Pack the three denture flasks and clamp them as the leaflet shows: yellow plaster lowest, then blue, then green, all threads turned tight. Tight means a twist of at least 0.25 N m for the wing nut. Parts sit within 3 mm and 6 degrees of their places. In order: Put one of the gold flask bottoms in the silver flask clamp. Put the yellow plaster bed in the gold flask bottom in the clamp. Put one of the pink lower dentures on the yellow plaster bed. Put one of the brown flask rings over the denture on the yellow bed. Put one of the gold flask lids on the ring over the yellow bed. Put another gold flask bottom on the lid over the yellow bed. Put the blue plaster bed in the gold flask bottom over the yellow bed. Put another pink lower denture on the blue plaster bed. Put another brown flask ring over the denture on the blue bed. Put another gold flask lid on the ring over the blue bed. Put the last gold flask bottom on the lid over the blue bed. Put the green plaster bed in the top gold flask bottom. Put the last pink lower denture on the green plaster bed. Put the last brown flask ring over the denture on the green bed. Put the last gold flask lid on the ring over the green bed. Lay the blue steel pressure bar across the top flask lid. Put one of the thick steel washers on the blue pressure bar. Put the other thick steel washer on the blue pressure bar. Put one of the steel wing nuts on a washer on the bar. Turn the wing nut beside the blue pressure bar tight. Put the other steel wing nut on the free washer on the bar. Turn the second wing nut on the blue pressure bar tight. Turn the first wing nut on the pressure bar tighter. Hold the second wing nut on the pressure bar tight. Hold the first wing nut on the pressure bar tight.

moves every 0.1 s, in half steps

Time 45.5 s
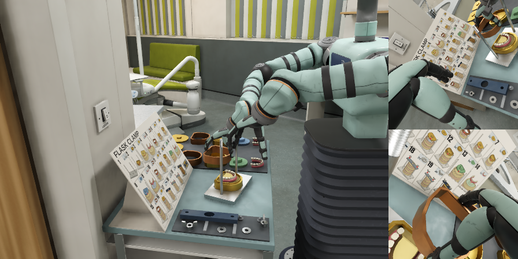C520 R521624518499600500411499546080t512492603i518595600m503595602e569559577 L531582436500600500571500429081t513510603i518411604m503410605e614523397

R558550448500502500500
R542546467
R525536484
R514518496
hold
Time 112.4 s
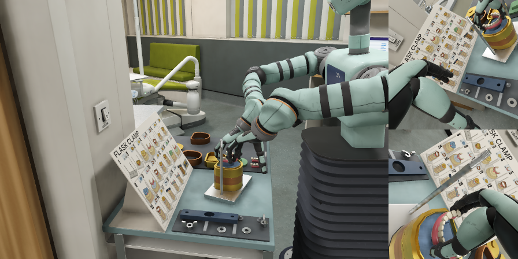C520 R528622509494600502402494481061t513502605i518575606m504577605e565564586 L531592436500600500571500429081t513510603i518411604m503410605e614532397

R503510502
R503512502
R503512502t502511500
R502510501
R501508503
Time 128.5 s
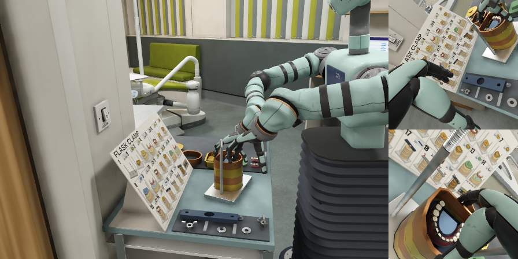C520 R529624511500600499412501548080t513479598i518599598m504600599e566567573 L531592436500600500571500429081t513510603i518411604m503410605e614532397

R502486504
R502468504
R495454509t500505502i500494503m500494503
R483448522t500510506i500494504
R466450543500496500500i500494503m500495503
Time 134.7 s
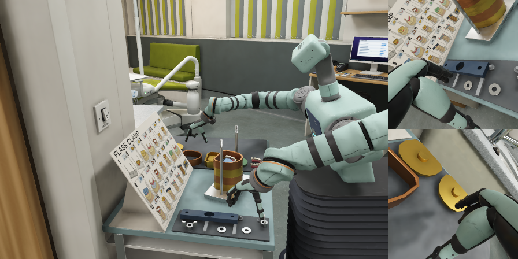C520 R497643602500600500402500521061t512489603i513589604m505537568e578606645 L531627436500600500571500430081t513510603i518411604m503410605e612553405

Rm500498494
Rt500503501m500500496
R497488498t500509500i499494501
R491474492t500513496i499489498
R474466481t500514490i499488494
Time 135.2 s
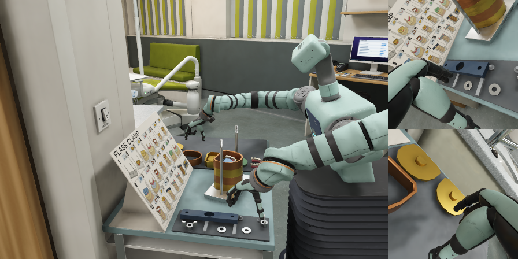C520 R495639601500600500402500521045t512500602i512580604m505537563e576605644 L532627436500600500571500430081t513510603i518411604m503410605e612553405

R454468464t500512487i500487487
R436474452t501510490i501490489
R428480445500498500500t500506495i501491493
R424490443i500497498
R424502443t500503499i500497499
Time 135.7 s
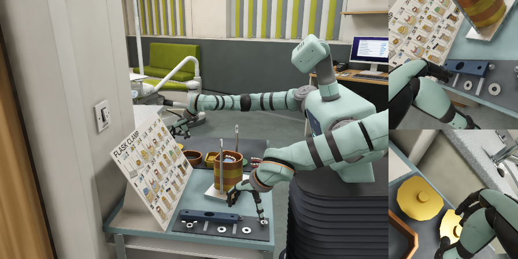C520 R475635587502600500402502520027t513512591i513566592m505537563e561603627 L531627436500600500571500430081t513510603i518411604m503410605e612553405

R430516446t500504499i500498499m500500499
R437528453t501508499i501493498m500500498
R455532465t500501500i500498500m501500500
R474530481t501505499i501494499m500500498
R491522492t500497500i499503501m500500501
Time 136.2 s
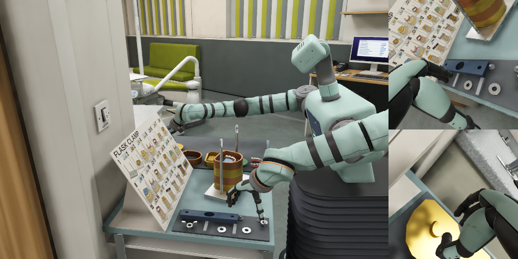C520 R462643577501600500402501520018t514518590i514560590m505537561e552604607 L531627436500600500571500430081t513510603i518411604m503410605e612553405

R500508500
hold
hold
R503500502
R503510502
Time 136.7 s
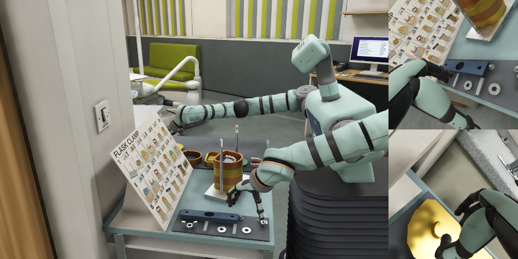C520 R462644577500600500402500520023t513514590i513564591m505537562e552605606 L531627436500600500571500430081t513510603i518411604m503410605e612553405

R504520505
R504528505499500502500
R503532502
R503526502
R503518502
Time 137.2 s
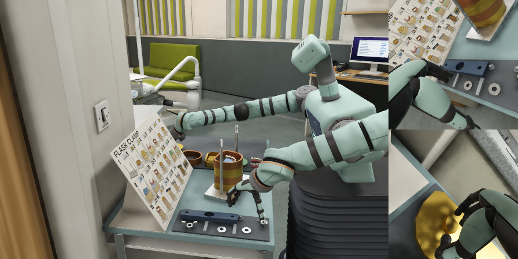C520 R462652577500600500402500520023t513514590i513564591m505537562e553608606 L531627436500600500571500430081t513510603i518411604m503410605e612553405

hold
hold
Rt500502500i500497500
Rt501504500i501495500
hold
Rt500503500i500495500
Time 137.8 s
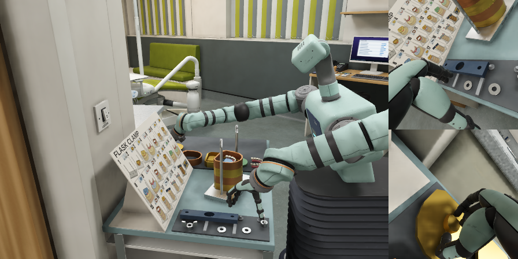C520 R462653577500600500402500520019t514517590i514561591m505537562e553609606 L531627436500600500571500430081t513510603i518411604m503410605e612553405

Ri500496500
Rt500502500i500496500
Rt500503500i500496500
Rt501503500i501496500
Rt501504500i500500501
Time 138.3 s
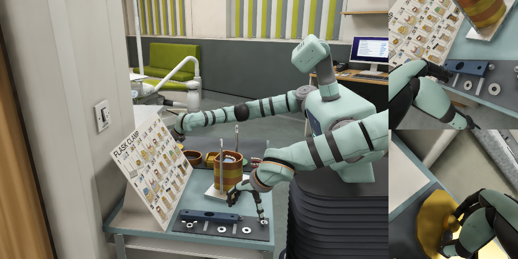C520 R462653577500600500402500520012t514521590i514555591m505537562e553609606 L531627436500600500571500430081t513510603i518411604m503410605e612553405

R504498500t501504500
Rt500500499i500499500
Rt500503499i501494498m500500498
Rt500506497i501491496m500500497
Rt500508497i501490496
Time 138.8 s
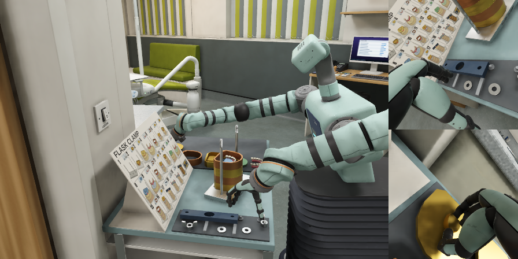C520 R462653577500600500402500520010t514523590i515555591m505537560e553609606 L531627436500600500571500430081t513510603i518411604m503410605e612553405

Rt501508497m500500497
Rm500500497
hold
Ri502490496m500500497
hold
R503494502
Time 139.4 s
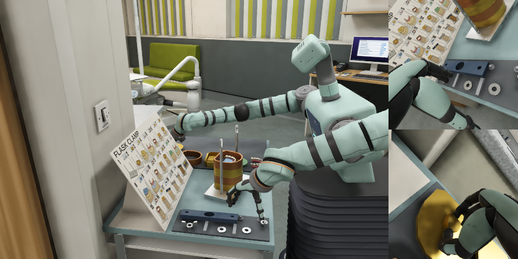C520 R462653577500600500402500520010t514523590i515555591m505537555e553609606 L531627436500600500571500430081t513510603i518411604m503410605e612553405

R502478501m500500498
R503458502
R511434504500502500500
R525422505500504500500t500508497m500501499
R549424503500506500500e508474539
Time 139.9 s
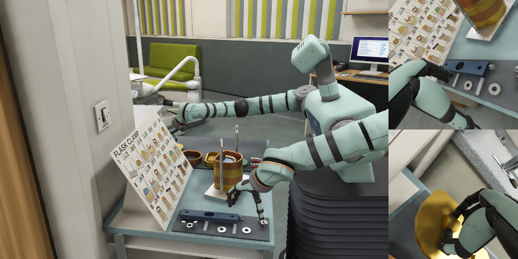C520 R466639578500600500402500522010t515523591i515555592m505537553e553605609 L531627436500600500571500430081t513510603i518411604m503410605e612553405

R572432495500508500500
R588442488500508500500
R593448479499508497500
R591452469499510497500
R587456460499510497500
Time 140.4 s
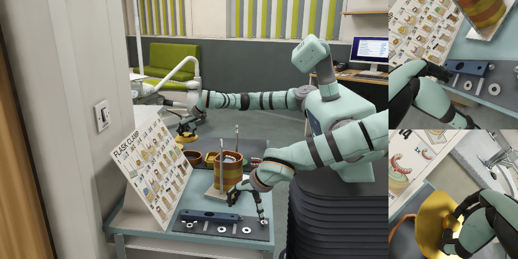C520 R489625572498600500405499530010t514523591i515554592m505538553e558601622 L531627436500600500571500430081t513510603i518411604m503410605e612553405

R580462445499508497500
R571464432499508497500
R560468419501510498500
R551472412501510498500
R543472405499508497500
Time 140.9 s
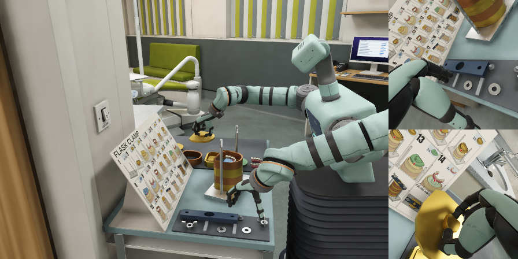C520 R506618551499600500408499538010t514523591i515554592m505538553e553589614 L531627436500600500571500430081t513510603i518411604m503410605e612553405

R540472403499508497500
R540474406500510500500
R542474407500508500500e494434414
R547478410498508499500e502434411
R553486415497508501500e510438414
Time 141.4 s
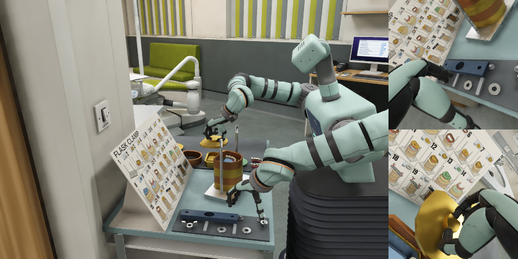C520 R517613524500600500411500546010t514523591i515554592m505538553e550571590 L531627436500600500571500430081t513510603i518411604m503410605e612553405

R559502425e513454425
R558516439e515464433
R542524462
R526524483
R512514495
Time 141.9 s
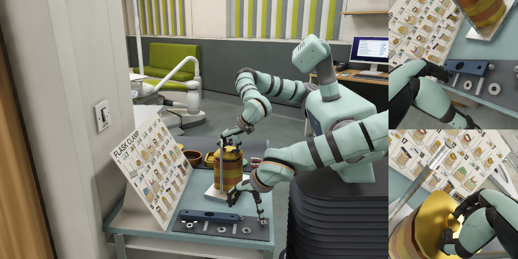C520 R528619512499600499412500547010t514523591i515554592m505538553e553563575 L531627436500600500571500430081t513510603i518411604m503410605e612553405

hold
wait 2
R503496502
hold
R502496504
hold
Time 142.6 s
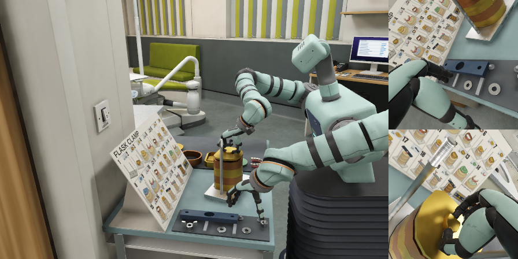C520 R528619512499600499412500547010t514523591i515554592m505538553e553563575 L531627436500600500571500430081t513510603i518411604m503410605e612553405

hold
hold
R502498504499502502500
R502500504498502503500
R502502504
R502506504499500502500
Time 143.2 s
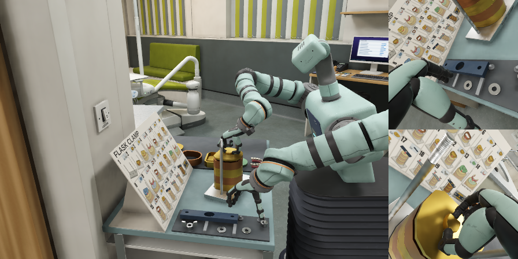C520 R528620513498600498412499547010t514523591i515554592m505538553e553564576 L531627436500600500571500430081t513510603i518411604m503410605e612553405

R502506501
R502504501
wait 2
R503500502t500504499i500495498
Rt500500501i500499500
Rt500499500i500501500
Rt500498500i500502500
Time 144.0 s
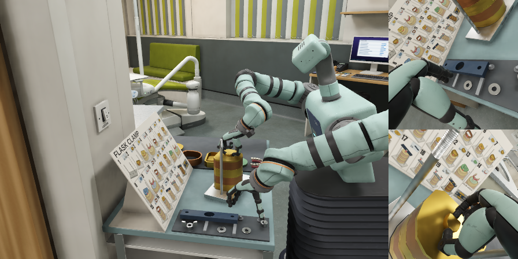C520 R528622512498600498412499547012t514522591i515556592m505538553e553564576 L532627436500600500571500430081t513510603i518411604m503410605e612553405

Rt500497500i500502500
Rt500496501i500503500
Rt499492501i499508500m500499503
Rt499491501i499509500m500499506
Ri498508500m500499506
R502500501t499494500i499505500m500500505
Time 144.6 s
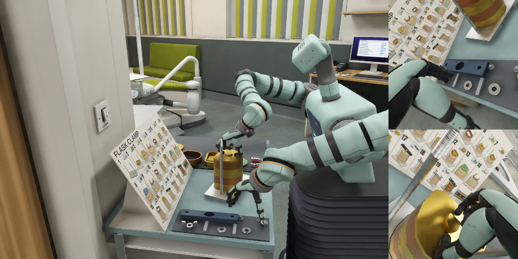C520 R528622513498600498412499547024t513514590i513565591m505536559e553565576 L532627436500600500571500430081t513510603i518411604m503410605e612553405

R502494501t499499500i499501500m500500504
R503482502t500503500i500496500
R503478502t501508499i501492499m500500499
Rt501511498i501489497m500500497
Rt500498500i500499500m500500501
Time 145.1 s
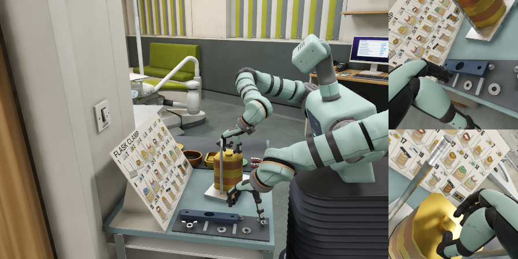C520 R528619512498600498412499547013t514521590i514557590m505536560e553563576 L532627436500600500571500430081t513510603i518411604m503410605e612553405

Rt500496500i499504501
Rt500495501i499506502
hold
R502496501
R503486502e509478496 L503486502e500502493
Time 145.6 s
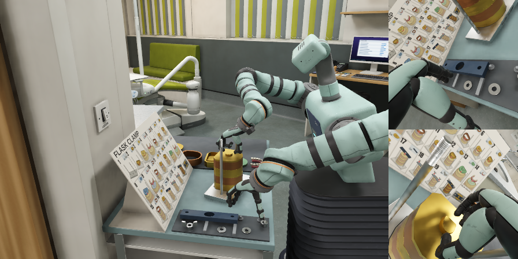C520 R528619512498600498412499547021t513516590i513563592m505536562e553563576 L531627436500600500571500430081t513510603i518411604m503410605e612553405

R503472502499500502500e523444492 L503472502501500503500e503494488
R506458501e532426488 L506458501e502482485
R506448501e535422488 L507448500e502474485
R505442503e535424488 L504442500e501472487
R501446503e528436491 L501448503e498474487
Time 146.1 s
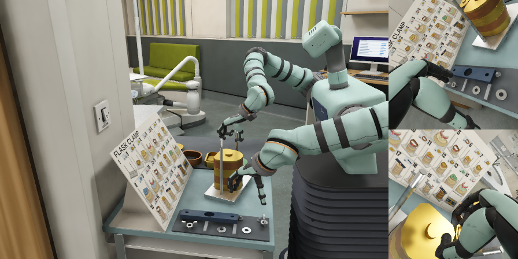C520 R529606512497600498412498547021t513516590i513563592m505536562e562542573 L532614436499600501571501430081t513510603i518411604m503410605e615547402

R501456503e521450491 L501456503e497476489
R501462503499500502500e517458491 L501462503e497478489
R502462501e517460491 L502462501e497478489
R502458501500500500500e518456489 L503456502e499476490
R503458502e517456491 L503458502e498478492
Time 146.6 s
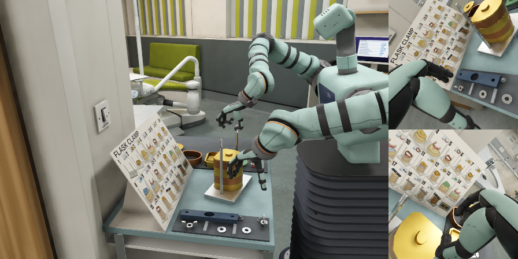C520 R528595512497600498412498548021t513516590i513563592m505536562e568528571 L532603436499600501571501430081t513510603i518411604m503410605e615539399

R502462504e514462492 L501460503e496480491
R501460503e514460492 L502460501e496480491
R501458503e517456491 L502456501e498478492
R501462503e514460492 L501460503e497482494
R501470503498500499500e509470492 L501472503e494488494
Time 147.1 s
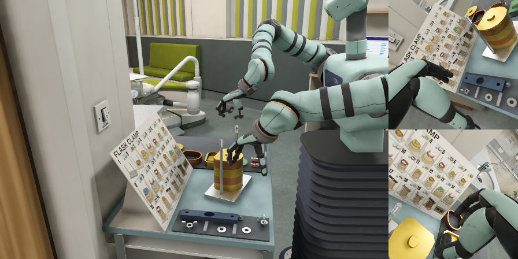C520 R528585512497600498412498548021t513516590i513563592m505536562e573516569 L532593436499600500571501429081t513510603i518411604m503410605e615532398

R501484503e505480491 L501484503e492496493
Re502492492 L502494501500500500500e493502496
R502498501500500500500 L502498501
R501498503
hold
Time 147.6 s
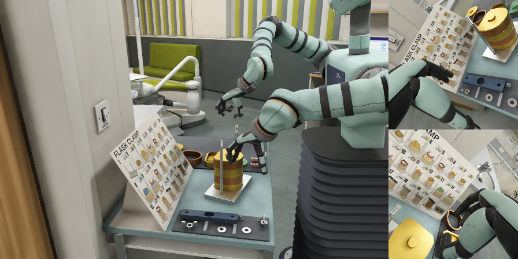C520 R528585512498600498412499548021t513516590i513563592m505536562e574513568 L531592436500600501571501430081t513510603i518411604m503410605e614532397

hold
Rt500499501i500502501
Rt500492507i500509503m500503508
Rt500479511i501528505m498519528
Rt500466506i502540499m498552533
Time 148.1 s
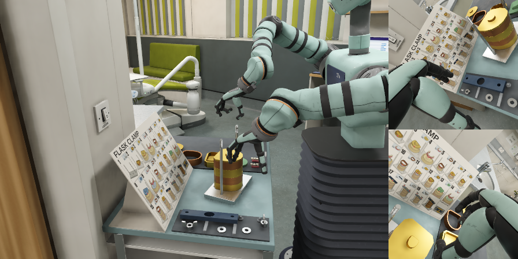C520 R528584512497600498412499548047t514503600i513581597m504544581e574513568 L532592436499600501571501430081t513510603i518411604m503410605e614532397

Rt499462493i504535495m499564521
Ri504520493m500558501
Rt499485490i503509496
Rt500492493i501503498
hold
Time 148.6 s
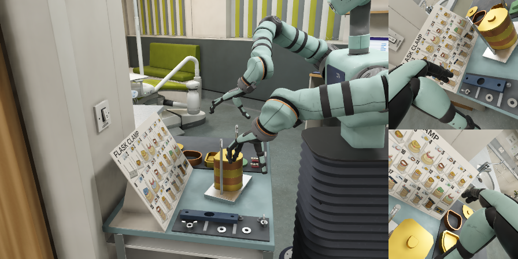C520 R528584512497600498412499548080t513470590i518610590m503610591e574513568 L532592436499600501571501430081t513510603i518411604m503410605e614531397

R501490505t500505504i500494504m500496504
R501476514t500505504i500495504
R501472535500498500500t500504504m500495504
R501482563500494500500t500502502i500496503m500495504
R499504582501490498500i500496503m500495503
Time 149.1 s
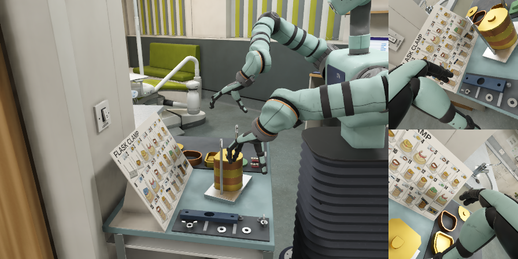C520 R527581522497600498411499545080t513474594i518604595m503604596e574509577 L532592436499600501571501430081t513510603i518411604m503410605e614531397

R497532590501490498500t500501501i500496503m500496503
R497554586501490498500t500502501
R496568576501488498500t500502501i500501500m501500500
R495576569503488499500t500502501i500498501m500498500
R493578565503488499500t500499500i500499500m500499500
